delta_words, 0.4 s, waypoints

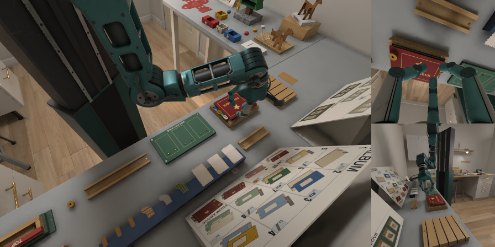R 195 517 432, -13 98 13, -92 -7 -39, 30, tips 0 -23 152, 20 12 152, -20 11 152. Base. Camera 607, -1 82 57, 100 1 0

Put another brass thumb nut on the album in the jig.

R left 126 down 6 near 108 tipaway 6 cw 19 tipleft 12 close 1t500500500i500500500m500500500 B500500500
